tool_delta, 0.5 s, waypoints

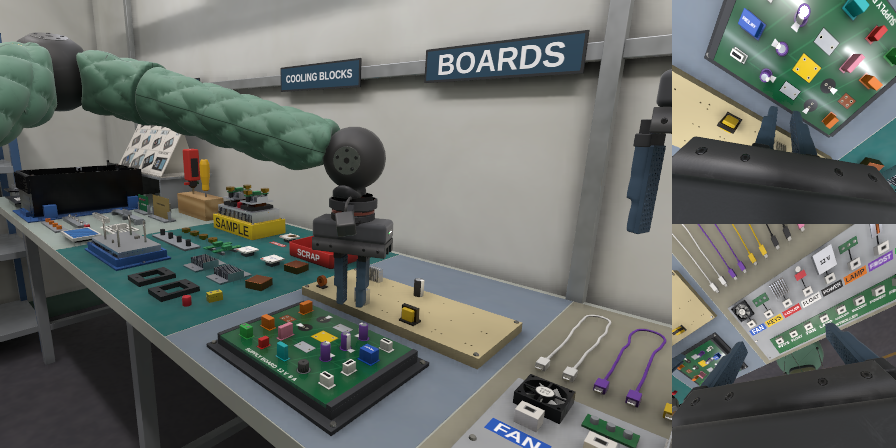R 296 77 308, 0 100 0, 49 0 -87, 110. L 27 256 602, 0 100 -1, -93 0 37, 20. Camera 308, 0 23 97, 100 -1 0

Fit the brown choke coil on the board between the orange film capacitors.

R500501500 L399581500500500391500
